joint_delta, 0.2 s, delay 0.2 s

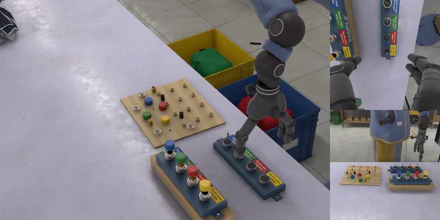R joints -35 136 35 111 -66 30 7, 699 -384 1081, 0 1 -100, -75 66 0, 123, tips 0 -75 177, 15 71 178, -15 71 178. Torso joints 626. Base. Camera 1848 -162 2124, -71 -32 -62, -38 92 -4

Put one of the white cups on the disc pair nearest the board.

R522475474468470510556474t500511500i500483500m500482500
